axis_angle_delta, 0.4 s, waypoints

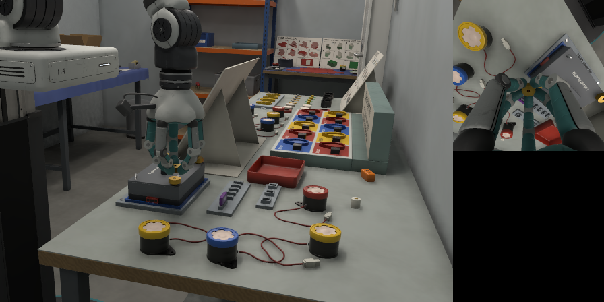R 463 -134 903, 0 0 -100, 17 99 0, 19, tips 0 -18 146, 17 -6 146, 11 14 145, -10 14 146, -17 -5 146. Base. Camera 761 -900 1168, -24 93 -28, 97 26 4

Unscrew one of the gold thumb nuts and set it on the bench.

position: 5.6 -1.6 -1.0; rotation: 0.01 0.00 -1.00 47.5; gripper: 0.4; thumb: 0.0 0.9 -0.4; index: -1.3 0.5 -0.7; middle: -0.6 -1.1 -0.7; ring: 0.7 -1.0 -0.6; little: 1.2 0.4 -0.6
base: 0.0 0.0 0.0
